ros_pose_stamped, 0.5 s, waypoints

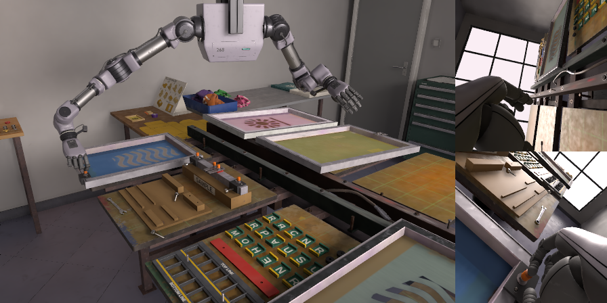R 256 -704 53, 1 0 -100, 91 42 0, 6, tips 15 31 108, 22 61 108, 5 43 74, -11 40 66, -27 37 59. L 427 413 282, 42 53 -74, -90 36 -26, 96, tips 15 12 123, 26 -105 124, 5 -106 125, -16 -106 122, -40 -102 103. Base. Camera 1718 -449 668, -90 23 -36, 25 97 0
right_pose: {position: {x: 0.2561, y: -0.7036, z: 0.0534}, orientation: {x: 0.537, y: 0.844, z: 0.001, w: 0.002}}
right_gripper: {position: 0.0063}
right_thumb: {thumb_x: 0.0151, thumb_y: 0.0308, thumb_z: 0.1083}
right_index: {index_x: 0.0222, index_y: 0.0609, index_z: 0.1080}
right_middle: {middle_x: 0.0050, middle_y: 0.0433, middle_z: 0.0738}
right_ring: {ring_x: -0.0113, ring_y: 0.0398, ring_z: 0.0659}
right_little: {little_x: -0.0270, little_y: 0.0374, little_z: 0.0593}
left_pose: {position: {x: 0.4273, y: 0.4129, z: 0.2820}, orientation: {x: -0.558, y: 0.746, z: 0.091, w: 0.351}}
left_gripper: {position: 0.0960}
left_thumb: {thumb_x: 0.0150, thumb_y: 0.0120, thumb_z: 0.1231}
left_index: {index_x: 0.0259, index_y: -0.1054, index_z: 0.1244}
left_middle: {middle_x: 0.0050, middle_y: -0.1062, middle_z: 0.1253}
left_ring: {ring_x: -0.0161, ring_y: -0.1063, ring_z: 0.1217}
left_little: {little_x: -0.0397, little_y: -0.1020, little_z: 0.1032}
base: {forward: 0.0000, left: 0.0000, turn_left: 0.000}

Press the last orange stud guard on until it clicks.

right_pose: {position: {x: 0.2528, y: -0.6989, z: 0.0421}, orientation: {x: 0.537, y: 0.844, z: 0.000, w: 0.001}}
right_gripper: {position: 0.0073}
right_thumb: {thumb_x: 0.0148, thumb_y: 0.0303, thumb_z: 0.1084}
right_index: {index_x: 0.0221, index_y: 0.0631, index_z: 0.1109}
right_middle: {middle_x: 0.0050, middle_y: 0.0439, middle_z: 0.0731}
right_ring: {ring_x: -0.0113, ring_y: 0.0398, ring_z: 0.0660}
right_little: {little_x: -0.0273, little_y: 0.0377, little_z: 0.0589}
left_pose: {position: {x: 0.4269, y: 0.4133, z: 0.2820}, orientation: {x: -0.558, y: 0.746, z: 0.091, w: 0.351}}
base: {forward: -0.0002, left: -0.0002, turn_left: 0.000}
